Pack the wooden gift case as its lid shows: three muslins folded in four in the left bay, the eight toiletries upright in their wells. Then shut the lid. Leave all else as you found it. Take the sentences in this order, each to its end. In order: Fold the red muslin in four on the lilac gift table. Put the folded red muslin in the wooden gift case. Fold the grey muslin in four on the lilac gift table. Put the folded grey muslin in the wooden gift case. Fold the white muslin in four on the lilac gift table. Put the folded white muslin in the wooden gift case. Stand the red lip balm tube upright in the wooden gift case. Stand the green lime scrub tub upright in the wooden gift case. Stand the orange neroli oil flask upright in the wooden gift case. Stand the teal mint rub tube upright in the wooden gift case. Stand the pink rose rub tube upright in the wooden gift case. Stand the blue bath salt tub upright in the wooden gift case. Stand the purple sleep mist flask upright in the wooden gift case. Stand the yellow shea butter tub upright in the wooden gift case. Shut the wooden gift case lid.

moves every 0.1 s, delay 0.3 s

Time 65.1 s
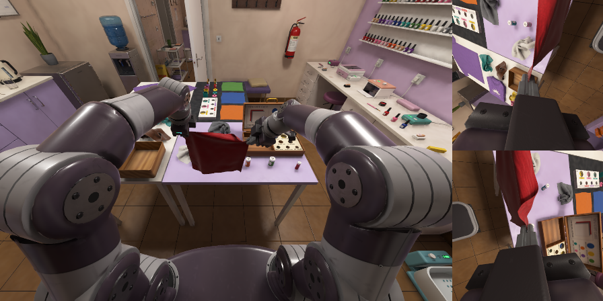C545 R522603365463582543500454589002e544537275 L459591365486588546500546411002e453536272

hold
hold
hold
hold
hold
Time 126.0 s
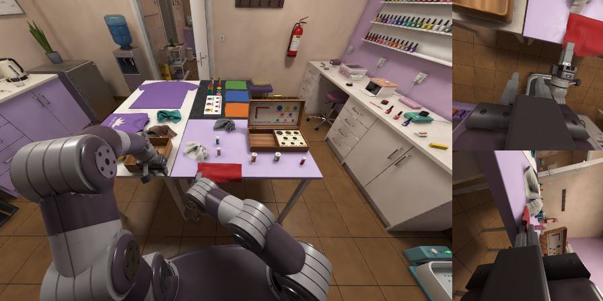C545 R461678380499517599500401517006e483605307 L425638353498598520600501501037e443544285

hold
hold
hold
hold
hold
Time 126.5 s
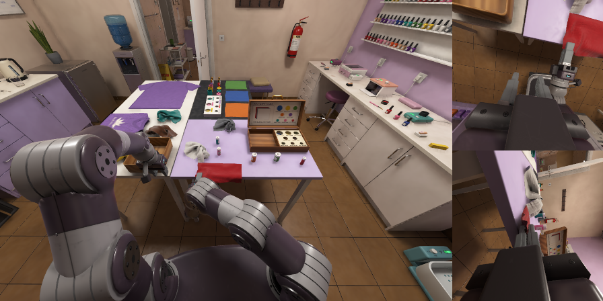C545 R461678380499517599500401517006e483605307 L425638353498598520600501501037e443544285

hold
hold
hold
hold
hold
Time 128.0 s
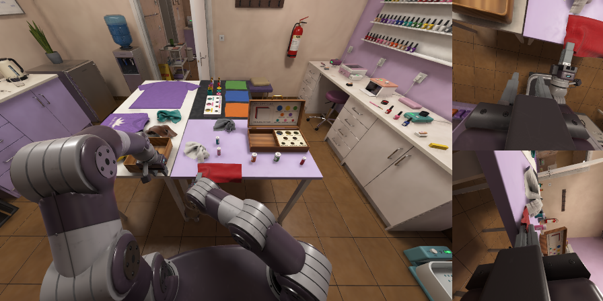C545 R461678380499517599500401517006e483605307 L425638353498598520600501501037e443544285

hold
hold
hold
hold
hold
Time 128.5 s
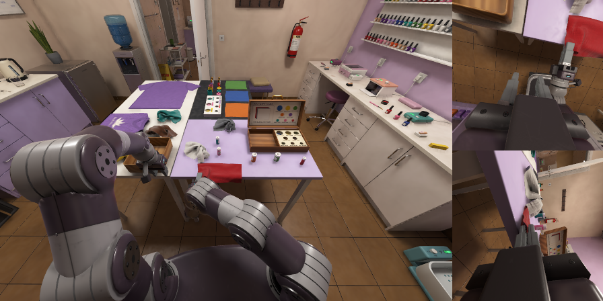C545 R461678380499517599500401517006e483605307 L425638353498598520600501501037e443544285

hold
hold
hold
hold
hold
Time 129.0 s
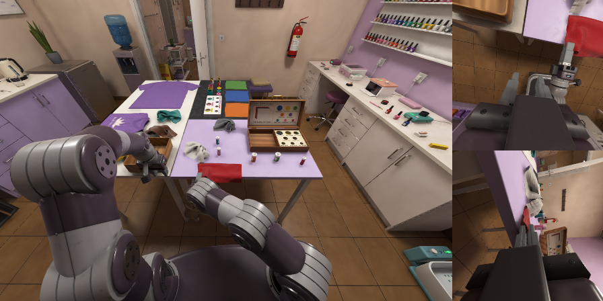C545 R461678380499517599500401517006e483605307 L425638353498598520600501501037e443544285

hold
hold
hold
hold
hold
R501499498 B501500500
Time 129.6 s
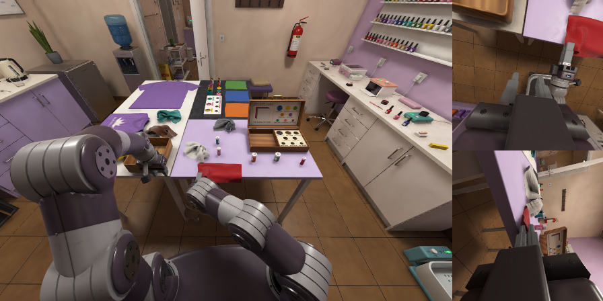C545 R461678380499517599500401517006e483605307 L425638353498598520600501501037e443544285

R501499496 B503500500
R501499495 B505500500
R501500493 B507500500
R501499491 B509500500
R501499489 B511500500
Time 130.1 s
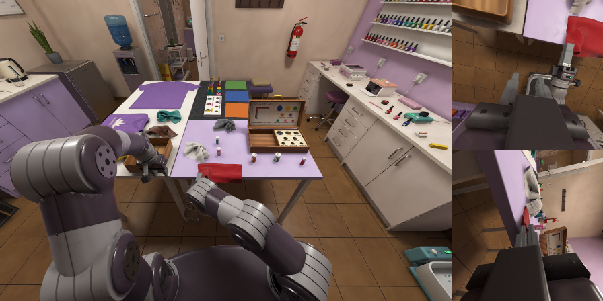C545 R461678379499517599500401517006e483605307 L425638353498598521600501501037e443544286

R501499487 B512500500
R502499486 B513500500
R502499485 B514500500
R501499485 B515500500
R502499485 B516500500
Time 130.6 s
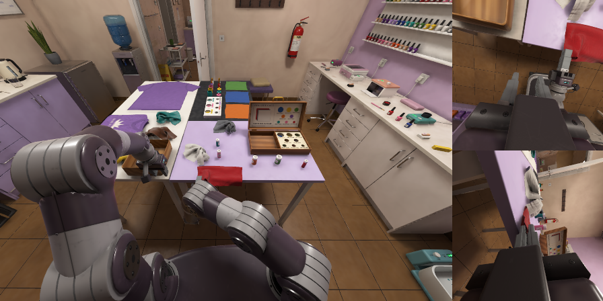C545 R461678373499517599500401517006e481604303 L425638353498598520600501501037e443544285

R502499484e492497492 Le500500499 B516500500
R502499485 B515500500
R501499486 B514500500
R501499486 B513500500
R501499488 B511500500
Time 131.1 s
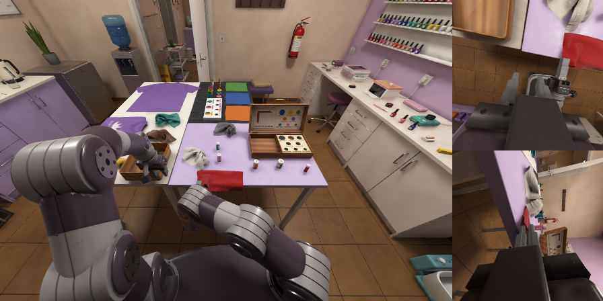C545 R462678364499517599500401517006e478602298 L426639353498598520600501501037e443544285

R502499490 B510500500
R502499491 B508500500
R501499493 B506500500
R501499495 B504500500
hold
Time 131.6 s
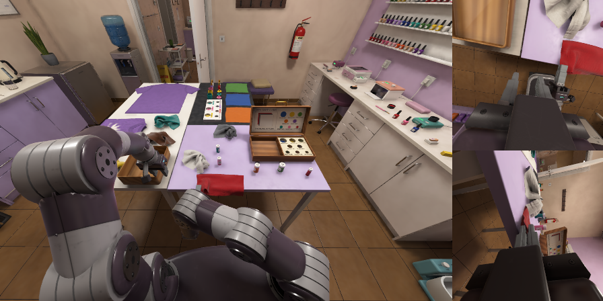C545 R462678358500517599500401517006e476602294 L426639353498598520600501501037e443544285

hold
hold
hold
hold
hold
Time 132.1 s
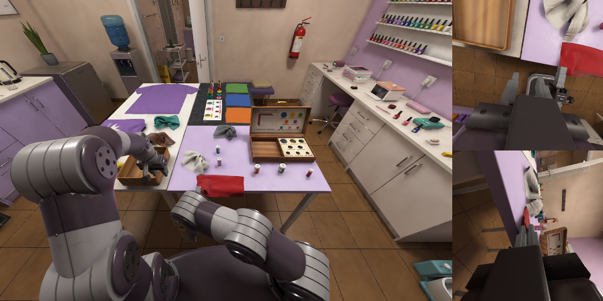C545 R462678357500517599500401517006e476602294 L426638353498598520600501501037e443544285

hold
hold
hold
L505500503
L510501509499500500500
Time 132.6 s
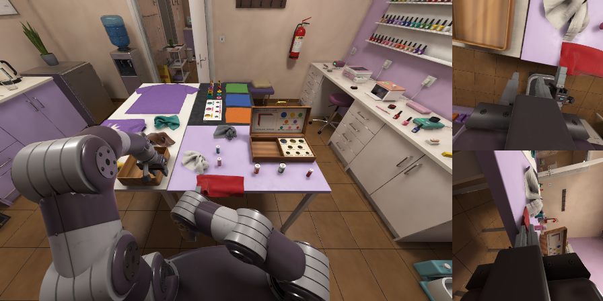C545 R462678357500517599500401517006e476602294 L426638353498598520600501501037e443544285

L517504517497500500500
L522508522497500500500
L525511523497501500500
L525512522496501499500
L524514521496500499500
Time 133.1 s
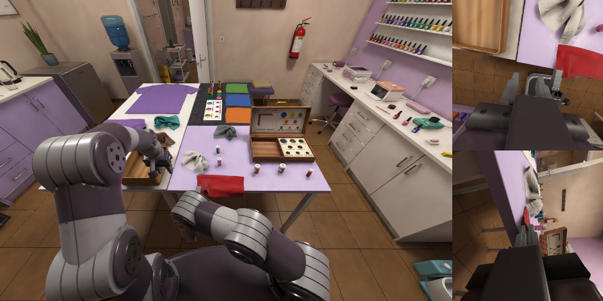C545 R462678357500517599500401517006e476602294 L433642361498599516600501501037e444547293

L523517519497500499500
L522518515497500499500
L521518512497500500500
L520520510497500500500
L519522508498500499500
